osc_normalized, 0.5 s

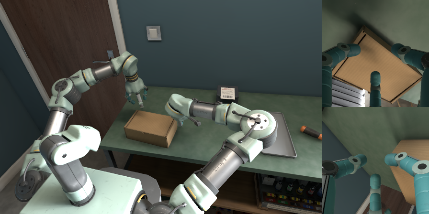R 555 -154 950, 68 9 -73, -44 85 -30, 33, tips 0 -23 147, 22 12 146, -21 12 147. L 585 74 971, 13 -4 -99, 90 -42 13, 54, tips 0 36 147, 30 -17 147, -30 -17 147. Base. Camera -180 -327 1580, 74 28 -61, 29 -95 -9

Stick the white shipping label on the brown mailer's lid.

[0.501, -0.490, -0.030, 0.045, -0.302, 0.184, 0.61, 0.000, 0.005, 0.000, -0.013, -0.005, 0.000, 0.009, -0.003, 0.000, -0.253, 0.229, 0.069, 0.057, 0.148, -0.218, 0.72, 0.000, -0.096, -0.021, -0.089, 0.051, -0.027, 0.089, 0.051, -0.027, 0.000, 0.000, 0.000]
